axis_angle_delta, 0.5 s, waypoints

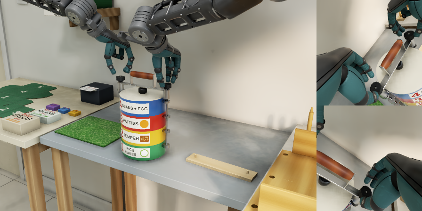R 63 -87 1021, 13 -1 -99, 99 -1 13, 29, tips 16 25 124, 24 69 125, 6 69 125, -10 43 56. L 60 90 1035, 2 -2 -100, -87 49 -3, 30, tips 16 -25 124, 24 -71 126, 6 -70 125, -10 -42 58. Base. Camera -814 -603 1294, 80 50 -33, 53 -85 0

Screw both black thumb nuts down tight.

right position: 0.1 -0.2 -0.4; rotation: 0.01 0.01 1.00 61.0; gripper: 3.1; thumb: -0.1 -0.1 0.0; index: 0.0 0.1 0.0; middle: 0.0 0.1 0.0; ring: 0.0 -0.2 0.9
left position: 0.0 -0.2 -1.0; rotation: 0.01 -0.05 1.00 61.6; gripper: 3.1; thumb: 0.0 0.1 0.1; index: 0.0 0.1 0.0; middle: 0.0 0.0 0.0; ring: 0.0 0.2 0.7
base: 0.0 0.0 0.0
